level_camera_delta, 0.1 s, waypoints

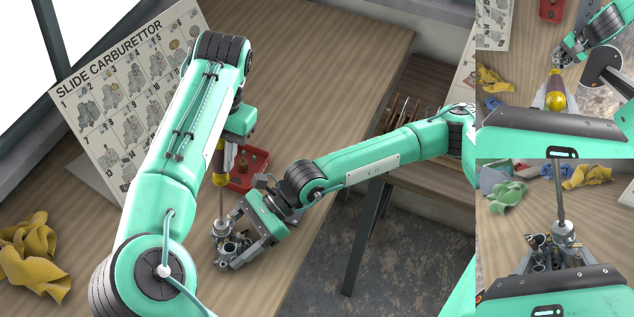R -30 1034 647, -77 47 -44, -49 0 87, 75. L -39 775 661, -6 99 -10, 90 1 -44, 31. Base. Camera 1053, -1 76 65, 100 1 0

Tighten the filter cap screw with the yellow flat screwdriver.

R500501500501500500490 L499501500499573498469 B500501500
